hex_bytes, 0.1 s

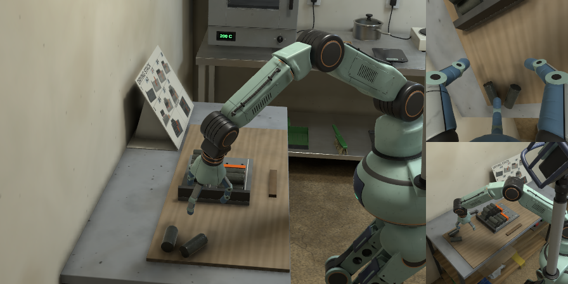R -15 872 1415, -17 95 27, 53 32 -79, 107, tips 0 -61 147, 53 31 147, -53 31 147. Base. Camera 993, 1 44 90, 100 -2 0

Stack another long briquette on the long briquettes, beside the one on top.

6E889981384C7A77173F0800800800800800800800800800800800800
